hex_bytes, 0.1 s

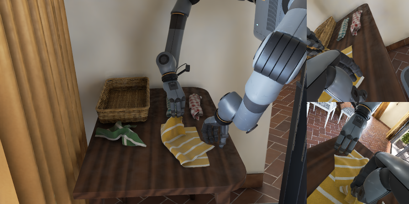R 87 547 1130, 9 100 0, 16 -2 -99, 0, tips 16 35 123, 23 44 122, 6 48 125, -13 47 121. L 215 605 999, 1 100 0, 35 -1 -93, 29, tips 16 -24 123, 26 -69 125, 6 -69 125, -15 -70 121. Base. Camera 648, -2 40 92, 100 4 0

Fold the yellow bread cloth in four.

800800800800800800FFF8008008008008008008008008008008008007E97EF8197E77D57FFB1F800800800800800800800800800800800800800800800
